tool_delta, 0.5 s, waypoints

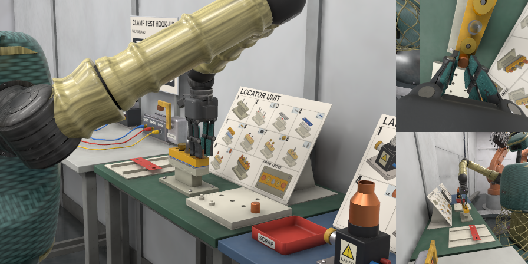R 10 390 1570, 0 100 0, 85 0 53, 23. Camera 520, 0 21 98, 100 0 0

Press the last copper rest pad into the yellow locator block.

R501501498501500501512
